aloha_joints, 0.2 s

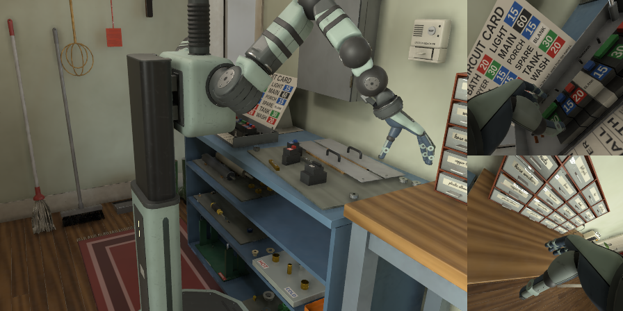R joints 141 5 -78 121 -49 3 -4, 342 -535 249, 0 0 -100, 77 -64 0, 81, tips 13 -10 103, 18 89 104, 3 90 105, -11 90 102. L joints 121 57 -20 57 -29 -27 -45, 482 624 91, 0 2 -100, -100 6 0, 38, tips 13 -4 104, 13 -72 105, 5 -36 56, -9 -35 50. Torso joints 754. Base. Camera -434 -1141 566, 44 83 -33, 89 -47 1
[2.109, 0.990, -0.348, 1.000, -0.510, -0.463, -0.783, 0.47, 0.013, -0.004, 0.104, 0.013, -0.072, 0.105, 0.005, -0.036, 0.056, -0.009, -0.035, 0.050, 2.453, 0.088, -1.359, 2.108, -0.864, 0.053, -0.061, 1.00, 0.013, -0.010, 0.103, 0.018, 0.089, 0.104, 0.003, 0.090, 0.105, -0.011, 0.090, 0.102, 0.754, 0.000, 0.000, 0.000]

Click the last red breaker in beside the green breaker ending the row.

[2.295, 0.868, -0.496, 1.294, -0.472, -0.312, -0.785, 0.48, 0.013, -0.004, 0.104, 0.013, -0.074, 0.105, 0.005, -0.036, 0.061, -0.009, -0.034, 0.054, 2.452, 0.089, -1.358, 2.106, -0.864, 0.053, -0.060, 1.00, 0.013, -0.010, 0.103, 0.018, 0.089, 0.104, 0.003, 0.090, 0.105, -0.011, 0.090, 0.102, 0.754, 0.000, 0.000, 0.000]
